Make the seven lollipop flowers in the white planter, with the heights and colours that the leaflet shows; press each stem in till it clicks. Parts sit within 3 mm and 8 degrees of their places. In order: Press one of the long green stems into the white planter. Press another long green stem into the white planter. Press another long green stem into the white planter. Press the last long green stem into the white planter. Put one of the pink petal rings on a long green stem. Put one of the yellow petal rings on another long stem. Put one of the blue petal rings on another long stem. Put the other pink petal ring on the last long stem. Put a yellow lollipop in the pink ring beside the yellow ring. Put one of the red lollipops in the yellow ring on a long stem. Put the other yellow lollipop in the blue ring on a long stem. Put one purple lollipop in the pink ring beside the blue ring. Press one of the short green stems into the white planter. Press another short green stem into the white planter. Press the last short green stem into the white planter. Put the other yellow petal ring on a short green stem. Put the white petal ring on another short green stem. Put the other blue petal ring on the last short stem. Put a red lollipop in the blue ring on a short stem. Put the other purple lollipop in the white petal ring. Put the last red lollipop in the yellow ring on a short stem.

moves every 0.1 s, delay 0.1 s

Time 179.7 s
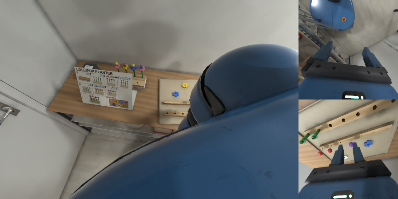C560 R584679346507596526404500529030e535652272 L441690224500600500418500443094e486624159

R535496487501525499500
R535496487501524499500
R534499487501523499500
R532504488500522499500
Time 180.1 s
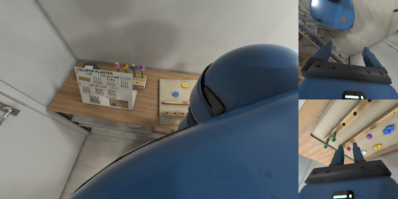C560 R600677340517596523421499562030e537652274 L441690224500600500418500443094e486624159

R528508490500519499500
R522511492500516499500
R515514494500511499500
R509515496500507499500
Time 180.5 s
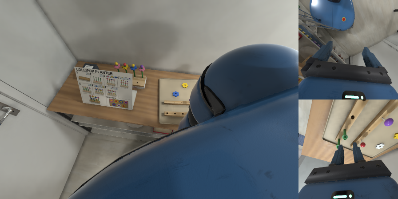C560 R610682337523596518438500579030e539652276 L441690224500600500418500443094e486624159

R504512498
R501507499
R500503500
R500501500
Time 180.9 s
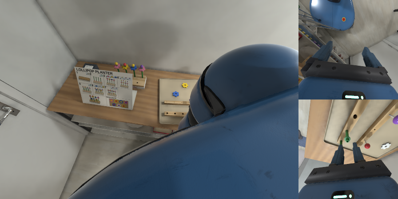C560 R611686336524595517441500580030e538652275 L441690224500600500418500443094e486624159

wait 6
R501500500
hold
hold
hold
